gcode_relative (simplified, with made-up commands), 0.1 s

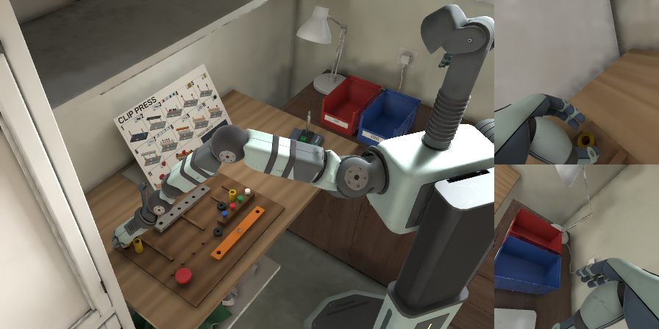R 428 -347 318, 0 0 -100, 100 0 0, 81, tips 13 -10 103, 18 89 104, 3 90 105, -11 90 102. L 291 779 46, 37 15 -91, 39 -92 1, 35, tips 13 -15 104, 20 -63 105, 5 -63 105, -9 -34 55. Base. Camera -575 667 1091, 69 -21 -69, -30 -95 0

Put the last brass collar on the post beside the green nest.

T2 G91 G1 X0.0 Y0.0 Z0.0 A0.0 B0.0 C0.0 S35.4
